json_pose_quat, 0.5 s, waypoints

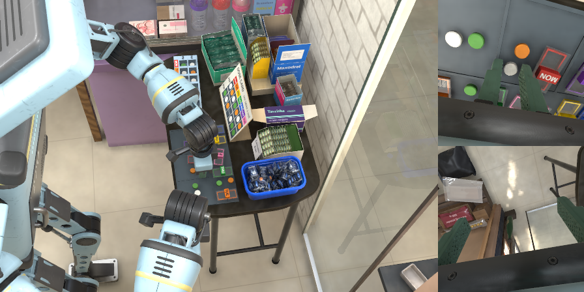R 400 -164 949, 0 0 -100, 0 100 0, 110. L 441 164 722, 0 0 -100, -10 99 0, 22. Base. Camera 415 -580 2066, 5 52 -85, 100 -6 2
{"right": {"position": [0.400, -0.164, 0.949], "rotation": [0.000, 0.000, 1.000, 0.000], "gripper": 0.110}, "left": {"position": [0.441, 0.164, 0.722], "rotation": [0.002, -0.050, 0.999, 0.000], "gripper": 0.022}, "base": [0.000, 0.000, 0.000]}

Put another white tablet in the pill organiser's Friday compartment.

{"left": {"position": [0.441, 0.164, 0.731], "gripper": 0.013}}
